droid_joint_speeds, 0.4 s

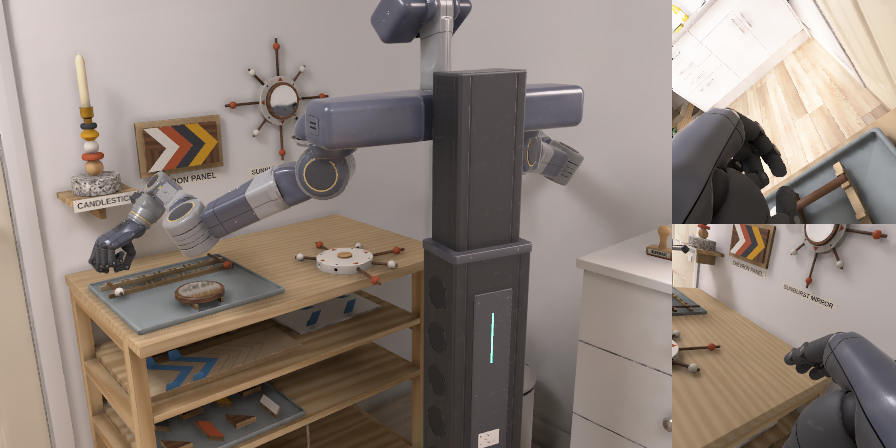R joints 58 77 -64 37 129 -96 -60, 545 -374 183, -7 59 -80, 64 64 42, 96, tips 15 -12 123, 21 106 124, 4 106 125, -13 107 122, -28 104 102. L joints 58 68 -71 56 15 -98 94, 489 613 57, -5 15 -99, 26 -95 -16, 2, tips 18 -35 106, 18 -60 108, 6 -44 74, -10 -40 66, -22 -39 59. Torso joints 540. Base. Camera -1068 642 580, 90 -35 -27, -37 -93 -3

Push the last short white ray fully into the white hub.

[0.00, 0.00, 0.00, 0.00, 0.00, 0.00, 0.00, 0.00, 0.000, 0.000, 0.000, 0.000, 0.000, 0.000, 0.000, 0.000, 0.000, 0.000, 0.000, 0.000, 0.000, 0.000, 0.000, -0.01, -0.01, 0.00, -0.01, -0.01, 0.01, 0.01, 0.98, 0.000, 0.000, 0.000, 0.000, 0.000, 0.000, 0.000, 0.000, 0.000, 0.000, 0.000, 0.000, 0.000, 0.000, 0.000, 0.000, 0.000, 0.000, 0.000]
